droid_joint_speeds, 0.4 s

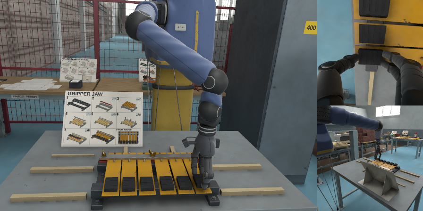R joints 83 15 -112 56 -66 7 -43, 953 -138 93, 0 0 -100, -100 6 0, 61, tips 0 -42 176, 15 42 178, -15 42 178. Torso joints 921. Base. Camera 1698 -451 607, -94 17 -30, 17 98 5

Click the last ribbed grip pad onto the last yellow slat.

[-0.05, -0.03, -0.01, -0.08, 0.03, 0.01, -0.03, 0.70, 0.000, 0.000, 0.000, 0.000, 0.000, 0.000, 0.000, 0.000, 0.000, 0.000, 0.000, 0.000, 0.000]
